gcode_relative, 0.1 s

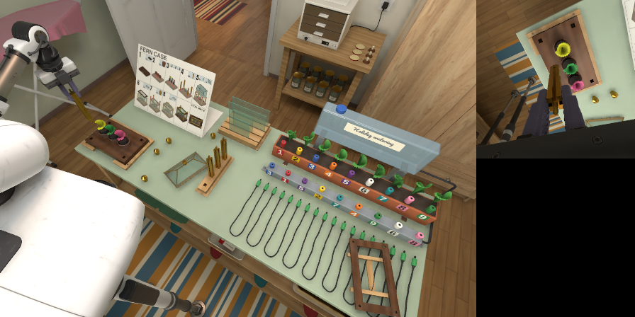R 605 365 294, 0 -1 -100, 92 -40 0, 18. Base. Camera 118 -395 916, 54 15 -83, 29 -96 1

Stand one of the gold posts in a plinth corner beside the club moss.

G91 G1 X-2.4 Y14.6 Z-16.4 A-0.4 B0.2 C2.2 S0.0
